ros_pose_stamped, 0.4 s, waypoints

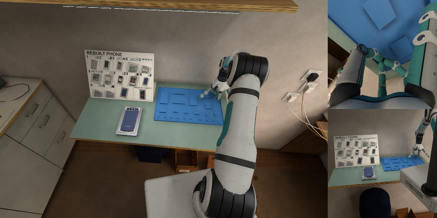R 660 -287 24, 0 0 -100, 97 -26 0, 7, tips 0 -11 132, 109 -35 133, 7 9 132, -7 9 133, -109 -36 133. Base. Camera 17 171 817, 60 -10 -80, -17 -99 0
pose: {position: {x: 0.6605, y: -0.2872, z: 0.0239}, orientation: {x: -0.793, y: -0.609, z: 0.000, w: 0.000}}
gripper: {position: 0.0068}
thumb: {thumb_x: 0.0000, thumb_y: -0.0107, thumb_z: 0.1325}
index: {index_x: 0.1088, index_y: -0.0350, index_z: 0.1330}
middle: {middle_x: 0.0071, middle_y: 0.0094, middle_z: 0.1325}
ring: {ring_x: -0.0072, ring_y: 0.0092, ring_z: 0.1325}
little: {little_x: -0.1088, little_y: -0.0356, little_z: 0.1329}
base: {forward: 0.0000, left: 0.0000, turn_left: 0.000}

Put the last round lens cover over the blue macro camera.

pose: {position: {x: 0.6547, y: -0.1376, z: 0.0488}, orientation: {x: -0.793, y: -0.610, z: 0.000, w: 0.000}}
gripper: {position: 0.0034}
thumb: {thumb_x: 0.0000, thumb_y: -0.0089, thumb_z: 0.1313}
index: {index_x: 0.1087, index_y: -0.0349, index_z: 0.1332}
middle: {middle_x: 0.0060, middle_y: 0.0083, middle_z: 0.1314}
ring: {ring_x: -0.0061, ring_y: 0.0081, ring_z: 0.1314}
little: {little_x: -0.1098, little_y: -0.0351, little_z: 0.1321}
base: {forward: 0.0002, left: 0.0000, turn_left: 0.000}
